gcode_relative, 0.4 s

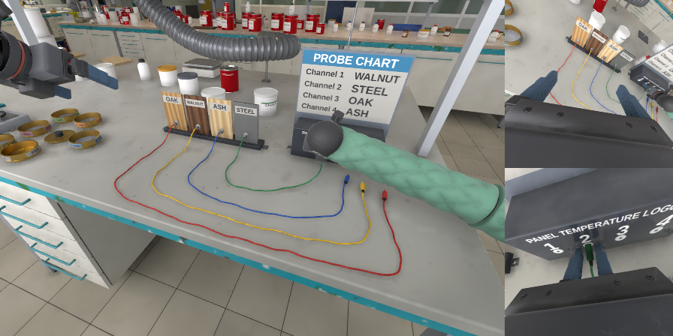R 848 18 953, 77 -3 -63, -4 -100 0, 23. L 511 508 1213, 81 2 -59, 18 -96 22, 110. Camera 143 32 1376, 76 25 -59, 31 -95 0

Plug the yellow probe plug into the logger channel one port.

T1 G91 G1 X-7.9 Y-2.1 Z8.8 A0.0 B0.0 C0.0 S26.4
T2 G91 G1 X-0.6 Y0.1 Z0.1
